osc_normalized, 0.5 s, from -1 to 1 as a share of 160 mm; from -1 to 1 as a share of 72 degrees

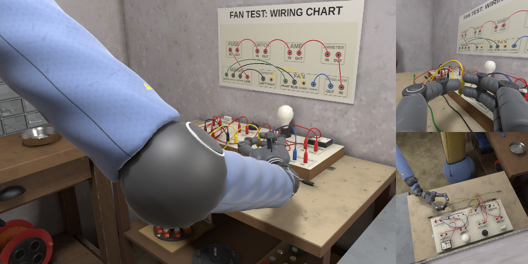R 830 -429 118, 75 65 7, 65 -76 3, 1, tips 0 -13 159, 15 10 160, -15 12 161. Base. Camera -94 -909 496, 75 58 -32, 60 -80 -4

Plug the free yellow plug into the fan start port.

[0.261, 0.116, 0.058, -0.044, 0.063, -0.452, 1.00, 0.000, 0.007, -0.007, 0.000, -0.006, -0.006, 0.000, -0.006, -0.006, 0.000, 0.000, 0.000]
